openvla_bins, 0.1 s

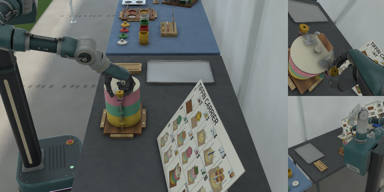R -90 -14 1183, 2 83 55, 93 -22 30, 40, tips 15 19 124, 23 74 125, 7 75 126, -10 40 66, -21 39 60. Base. Camera 867, -1 -82 -58

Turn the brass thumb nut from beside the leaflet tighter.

128 128 128 128 128 128 89 128 131 128 128 125 128 128 125 128 128 128 128 128 128 128 128 128 128
